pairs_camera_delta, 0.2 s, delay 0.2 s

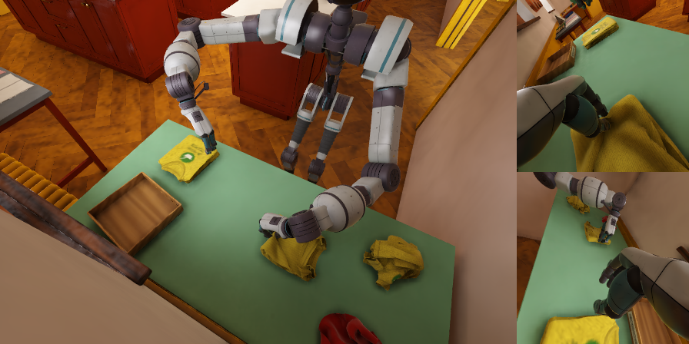R -216 -120 1038, -2 58 81, 52 70 -49, 41, tips 21 27 153, 30 89 154, 6 89 154. L 60 244 973, 5 61 79, 88 35 -33, 0, tips 22 -45 154, 30 -65 155, 6 -63 154. Base. Camera 974, 2 -58 -82

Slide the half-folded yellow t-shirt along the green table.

R: position x=+0 y=+0 z=+0 grip=+1 thumb thumb_x=+0 thumb_y=+0 thumb_z=+0 middle middle_x=+0 middle_y=+1 middle_z=+0 | L: position x=+8 y=-26 z=-42 rotation rx=+1.5 ry=-2.5 rz=+1.9 thumb thumb_x=+2 thumb_y=-23 thumb_z=-8 index index_x=-1 index_y=+14 index_z=-6 middle middle_x=+1 middle_y=+8 middle_z=-4 | base forward=+0 left=+0 turn_left=+0.0
